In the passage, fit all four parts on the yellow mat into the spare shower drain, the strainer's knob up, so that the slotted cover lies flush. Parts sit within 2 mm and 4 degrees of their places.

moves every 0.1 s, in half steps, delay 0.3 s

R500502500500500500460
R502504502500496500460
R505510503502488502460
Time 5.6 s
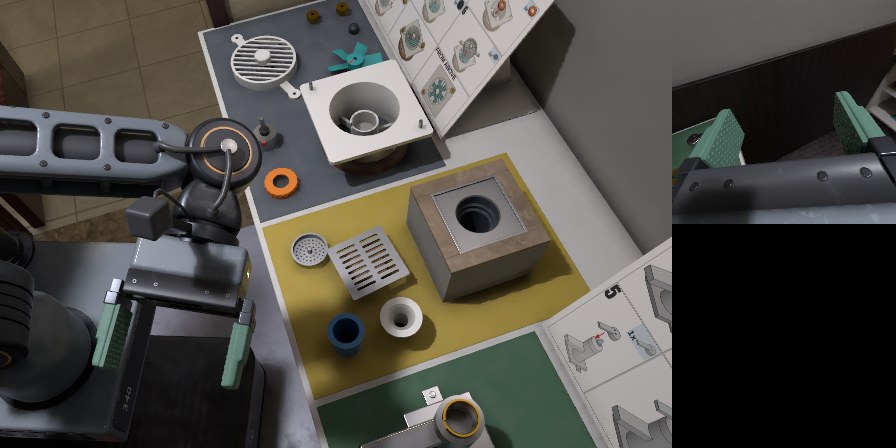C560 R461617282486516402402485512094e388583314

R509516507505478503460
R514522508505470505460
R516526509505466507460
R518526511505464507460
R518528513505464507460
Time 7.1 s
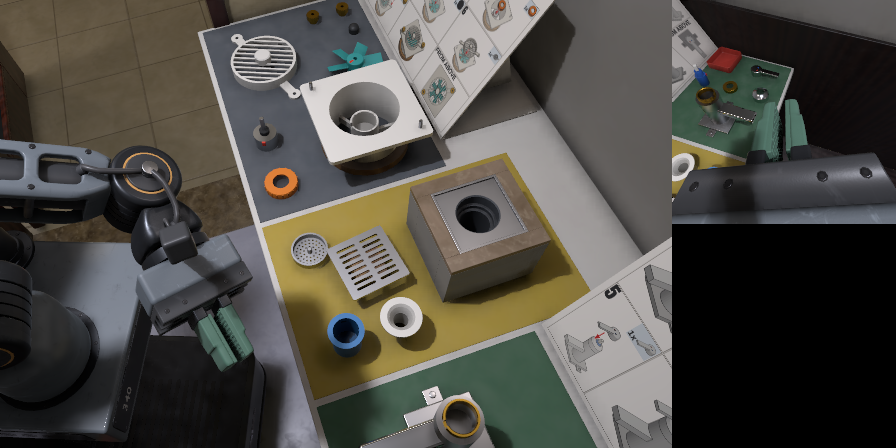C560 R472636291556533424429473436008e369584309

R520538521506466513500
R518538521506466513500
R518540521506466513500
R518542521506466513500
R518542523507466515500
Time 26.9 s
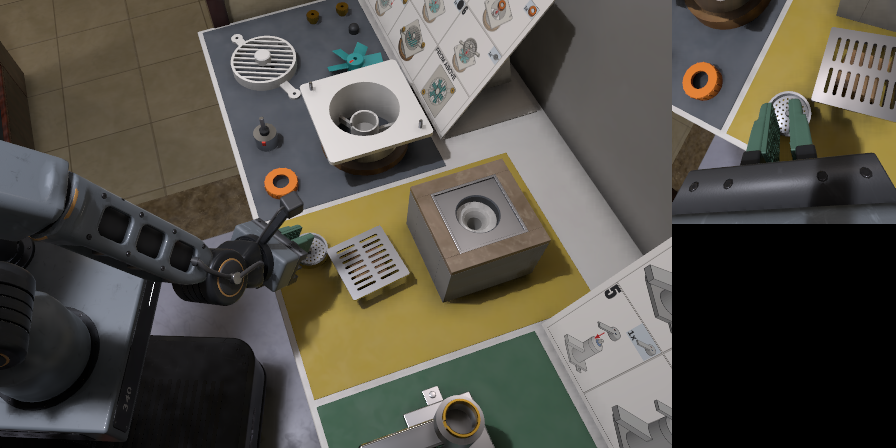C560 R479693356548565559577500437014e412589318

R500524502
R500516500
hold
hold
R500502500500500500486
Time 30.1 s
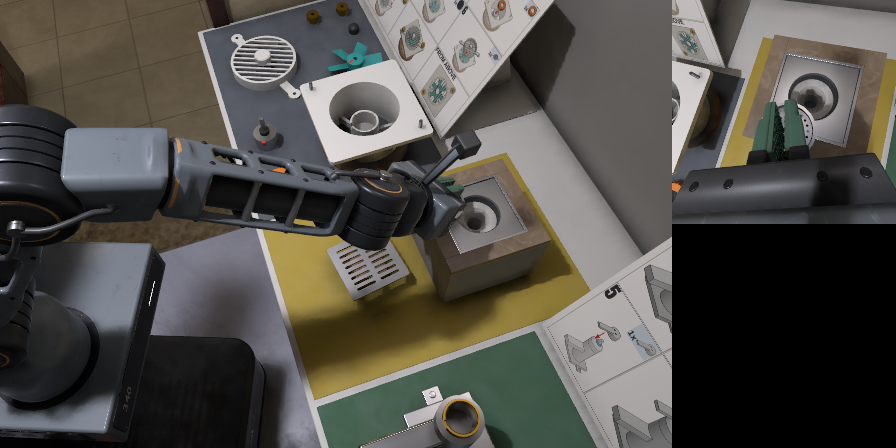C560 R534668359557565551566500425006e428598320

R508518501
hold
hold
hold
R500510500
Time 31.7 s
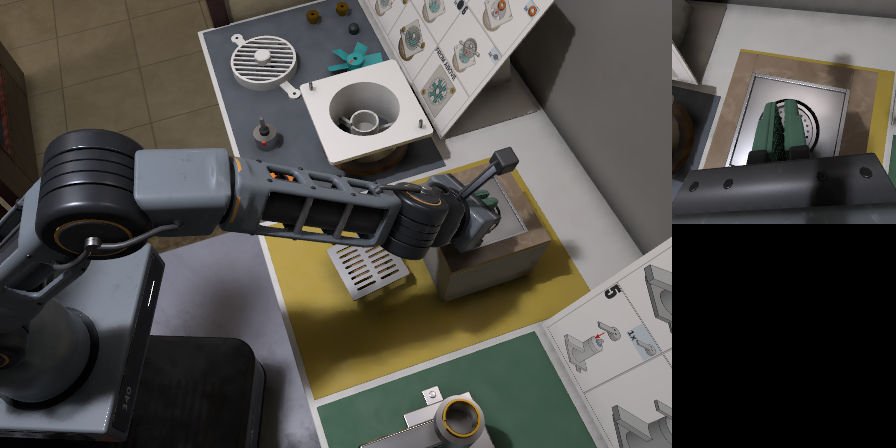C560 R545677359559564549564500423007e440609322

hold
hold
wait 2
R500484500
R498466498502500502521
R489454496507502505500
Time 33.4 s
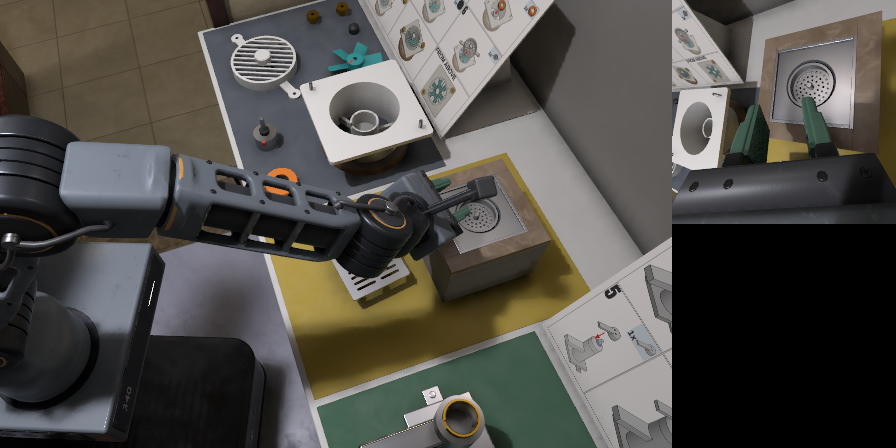C560 R528668355555558560547538421036e426597317

R453504486527518514500
R455506485527518514500
R455506487529518513500
R459510487529520513500
R459512487527520514500
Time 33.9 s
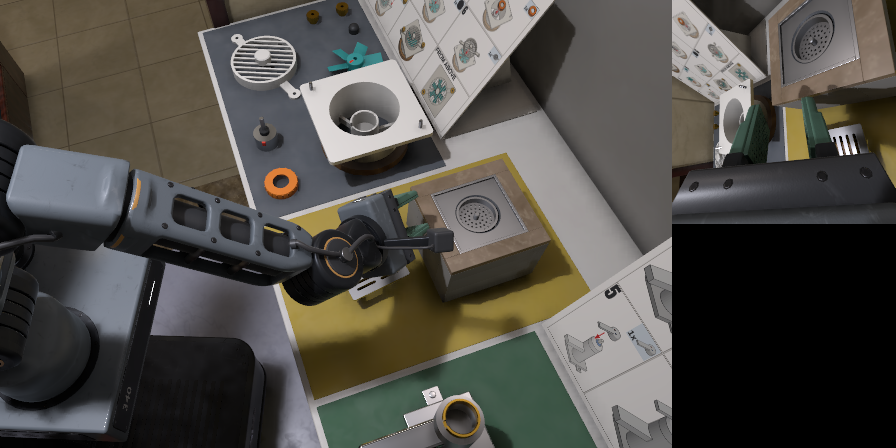C560 R515668350558549566527564428036e418592314

R461516486527520514500
R461520486526522512500
R463524486524524512500
R463526488522524512500
R466530490522524512500
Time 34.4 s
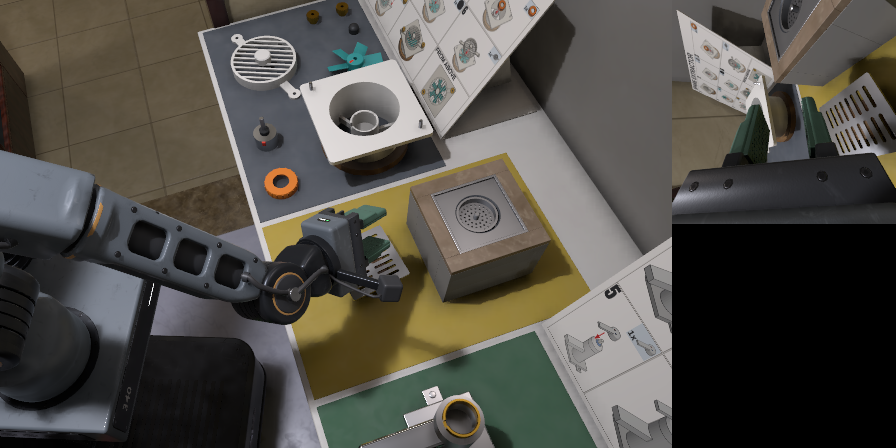C560 R504670346565539565506583445036e413589313

R465534488522524512500
R467540487523526514500
R469544487521526515500
R472546489516526513500
R474546488512524512500
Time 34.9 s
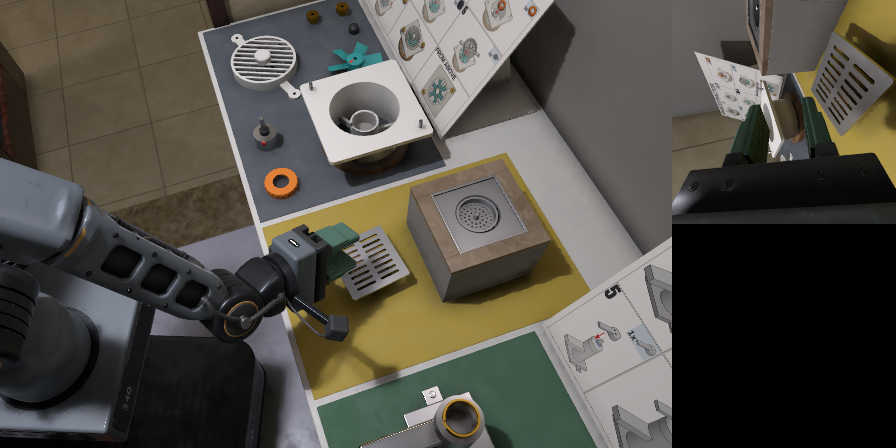C560 R494678343575534556484592465036e412589313

R478540492508520511500
R486530492505514507500
hold
R498506498
hold
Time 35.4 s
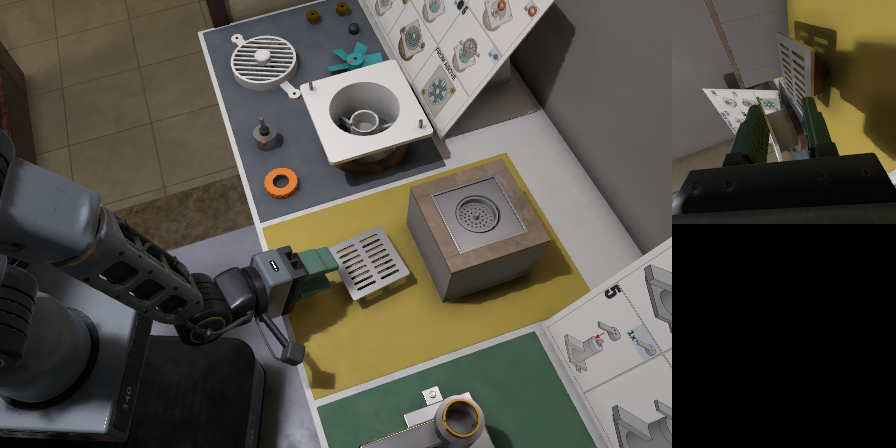C560 R487689340582537543468593482036e417591316

R500502500
hold
hold
R500502502
hold
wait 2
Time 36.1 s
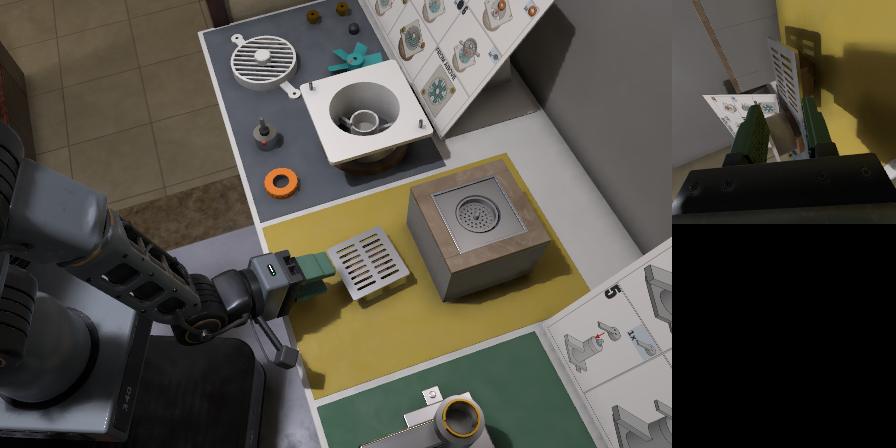C560 R487690339583537542467593483036e417591316

R507508503503500495500
R511516504506500489500
R515522508509500482500
R517524507510502478500
R520518509508502485500
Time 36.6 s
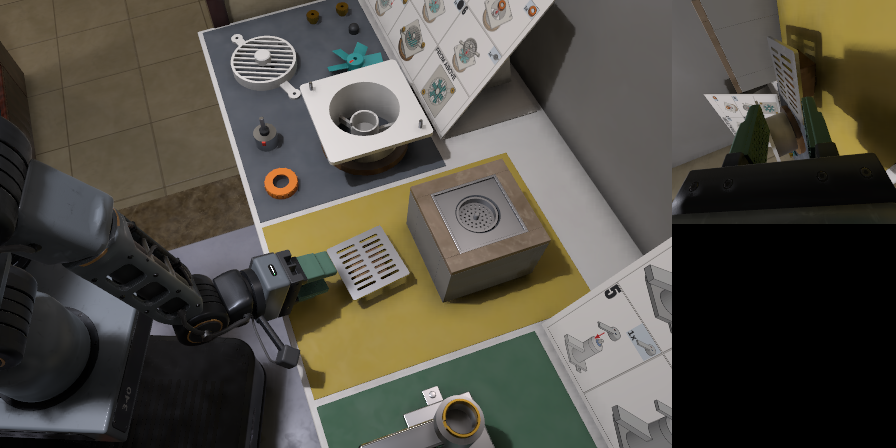C560 R488691340584533543471594485036e421594316

R522510512505500493500
R522504512
R522502510
R513500506
R505500503
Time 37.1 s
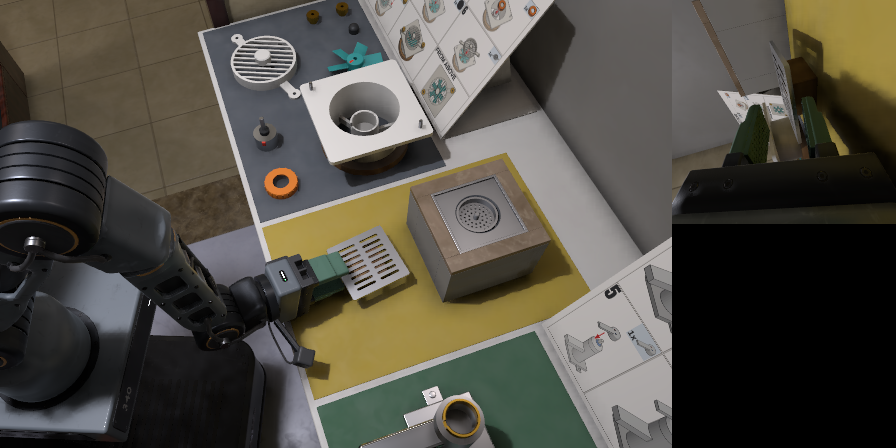C560 R493695343587521544481598491036e432601318

hold
R500502500500500500464
hold
hold
hold
hold
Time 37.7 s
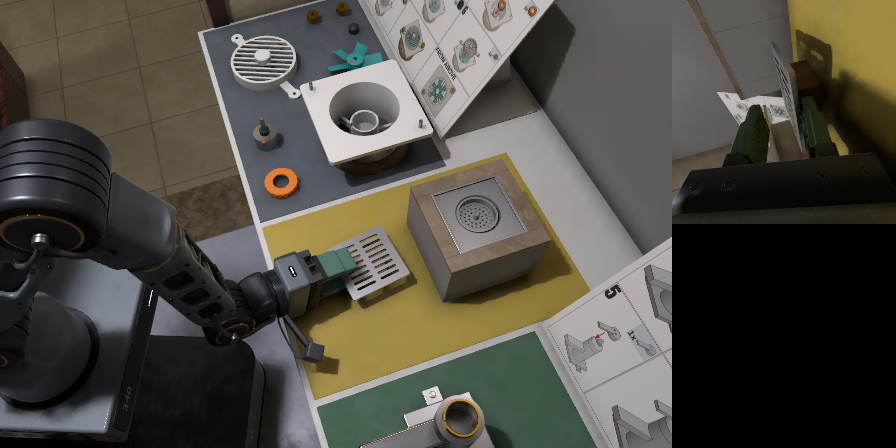C560 R496695344587521544481598491036e432602319

hold
hold
hold
hold
hold
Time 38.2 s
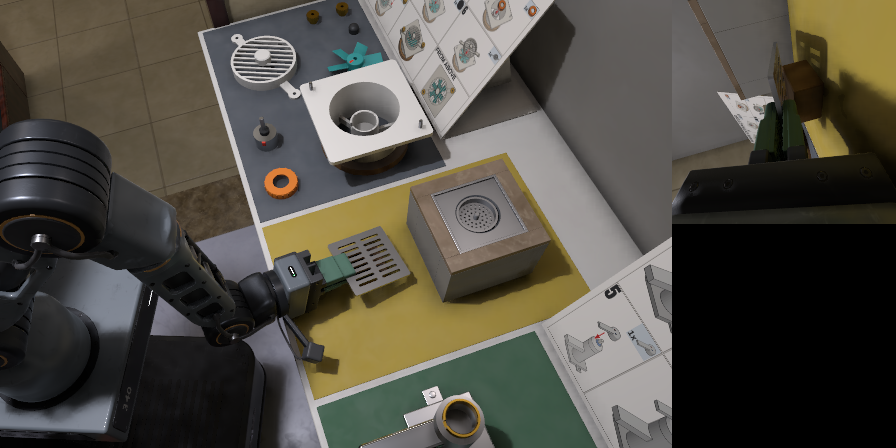C560 R496695344587521544481598491004e432602319

hold
hold
R500504498
R500506498
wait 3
R500488498
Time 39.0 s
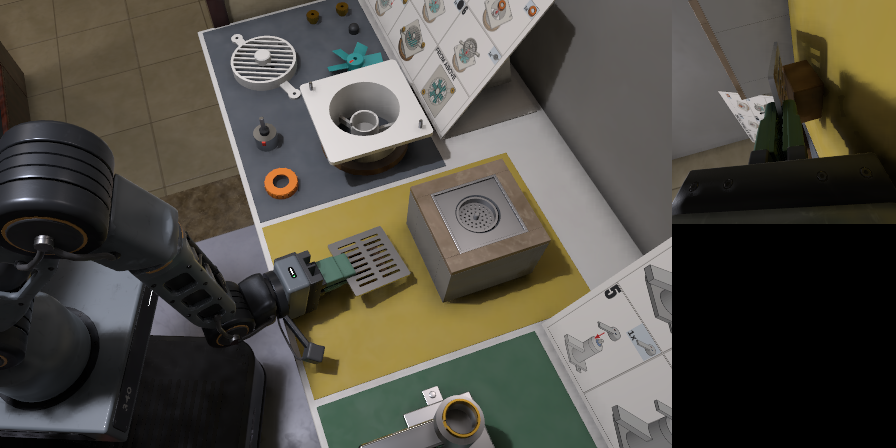C560 R496695344587520545482598492004e433602319

R500470498
R504446501496504503500
R513430502497506507500
R517416503495508509500
R521408505496510511500
R532412509496512511500
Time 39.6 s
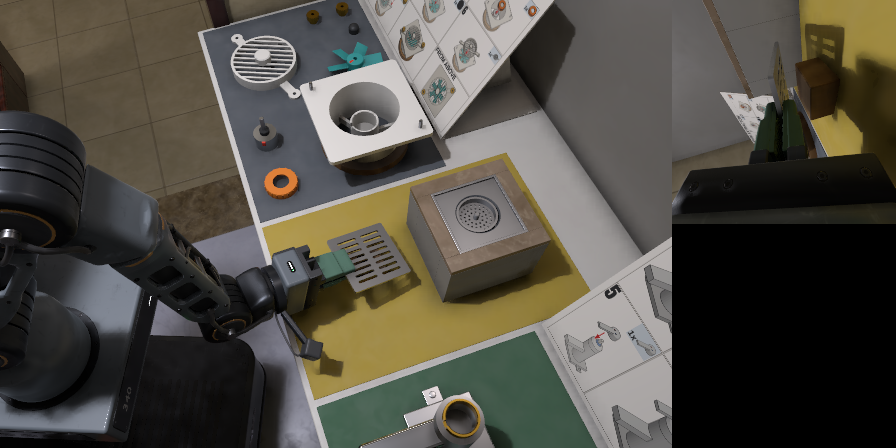C560 R496687344587524542479597490004e421594318

R546424510496510511500
R568452517495508509500
R585482522497506505500
R589502523498504502500
R581508521500502502500
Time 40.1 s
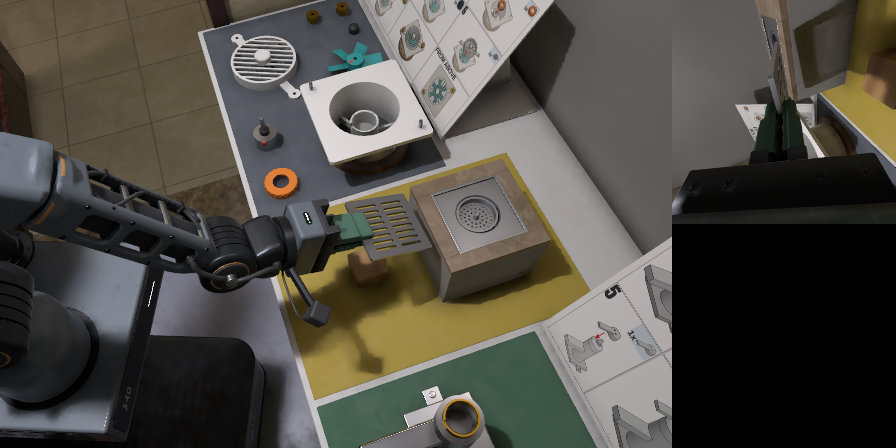C560 R506665346588535533467594488004e405586318

R558506517500502502500
R538506510
R517504505
hold
R500502500
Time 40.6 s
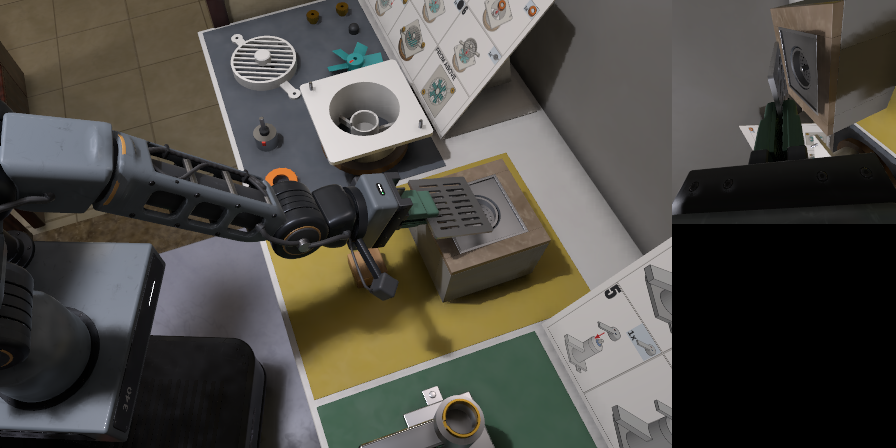C560 R526664352587539530463592488004e418592321

hold
R500504498500500498500
R496510499501500492500
R493520497502500486500
R491530497505498479500
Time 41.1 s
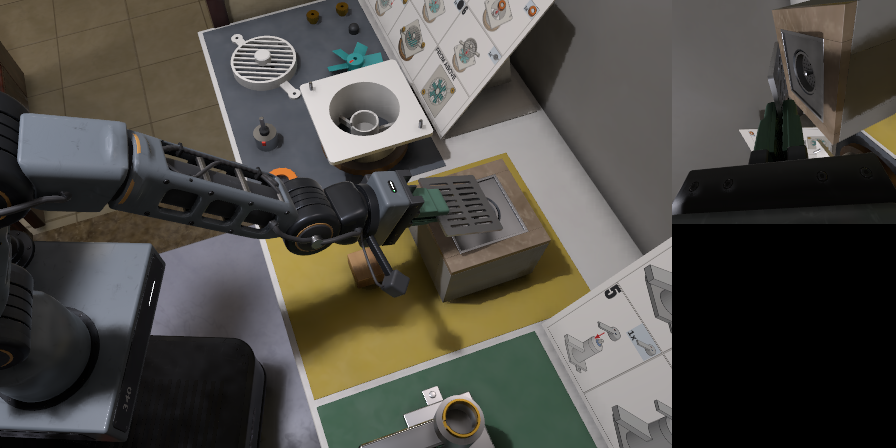C560 R527665352587538530464592487004e419593321

R489534496506498473500
R489532494504500475500
R491528495503500481500
R496524499502500487500
R500520500503500493500
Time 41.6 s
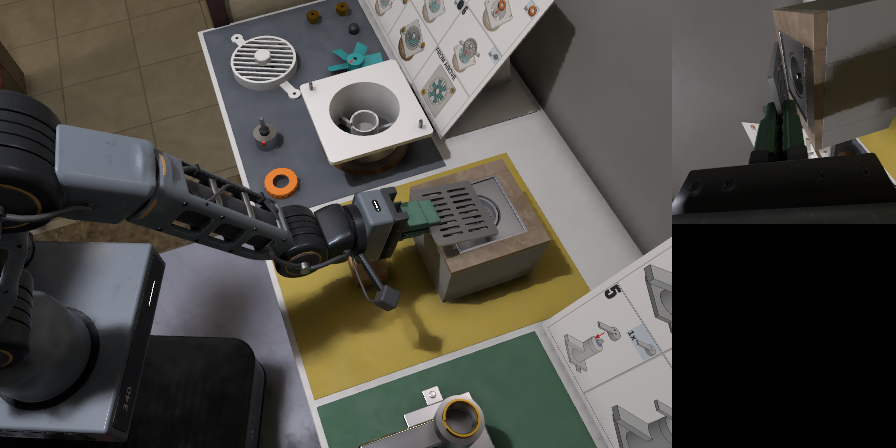C560 R525672351593520531482598490004e425597323

R500512502
R500508502
R499506504500500502500
R499506506500500502500
R499506506502500502500
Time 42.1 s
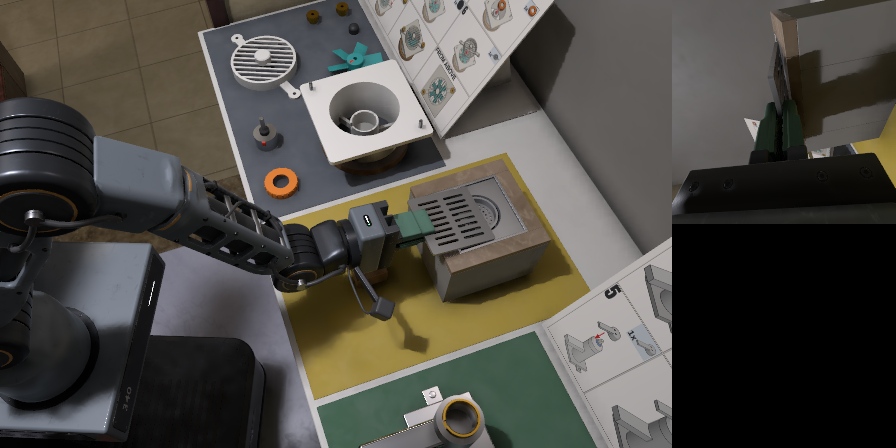C560 R524676351594513532488599493004e429600324

R499506508
R499506506502498500500
R499508506504498497500
R501508504503498495500
R500508502501498496500
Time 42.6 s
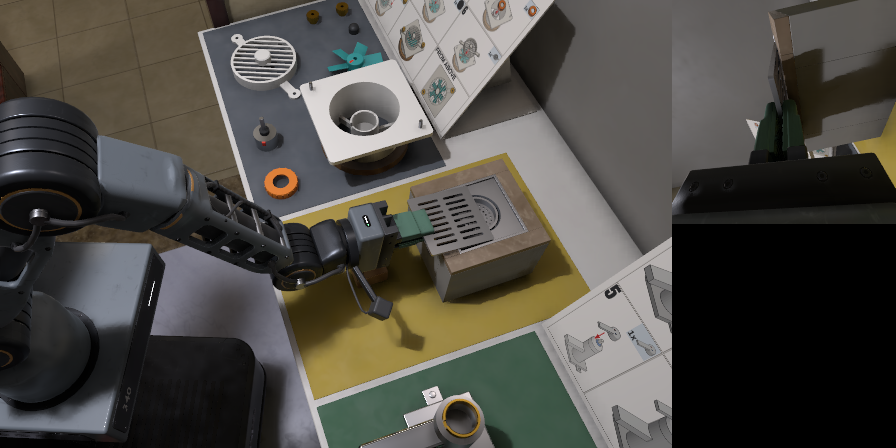C560 R524677351595512530489599496004e430600324

R500506500
hold
R500506502500498502500
hold
R500502500500500500500
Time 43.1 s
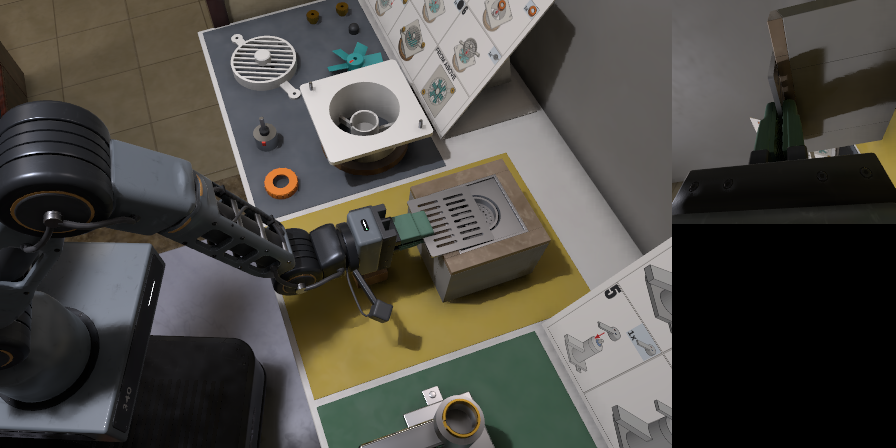C560 R524677351595508531493600498004e432602325

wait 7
R500502500500500500514
R500502500500500500508
hold
hold
hold
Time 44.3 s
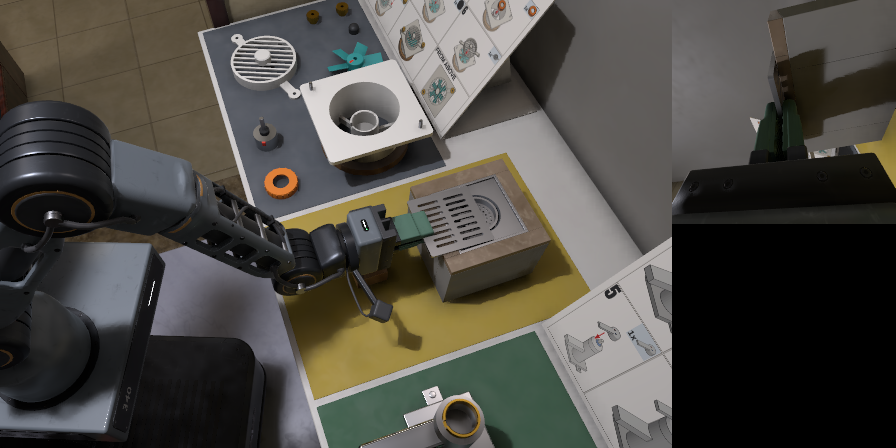C560 R524677351595507531493600498004e432602325

R493502497
R483502495500498502500
R477500494501498504500
R479498493499500504500
R487492494497500509500
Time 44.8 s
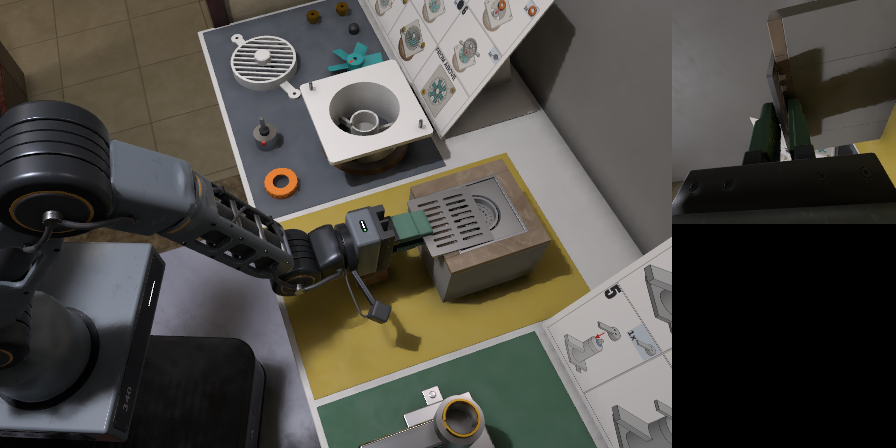C560 R523677351595508531493600498012e432602324

R499484496496498513500
R510486500496498511500
R519494505497500507500
R524500508
R524502508
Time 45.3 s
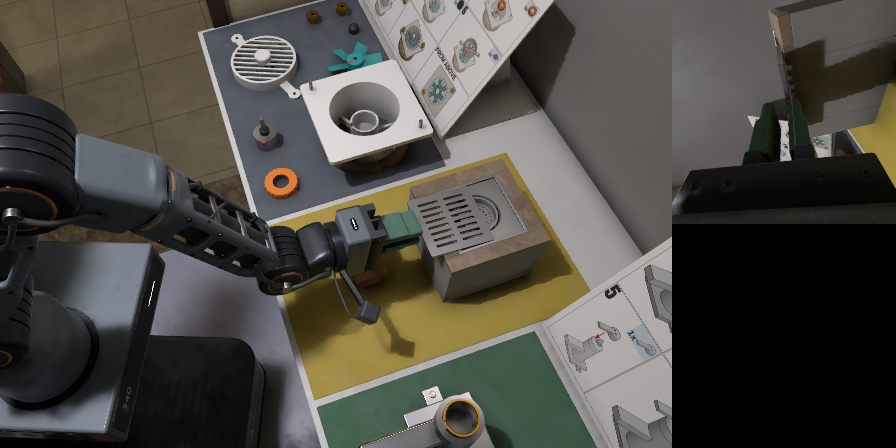C560 R521674349593516532484599495012e426597322

R526502508
R526502508
R524502508
R524502508
R519502507
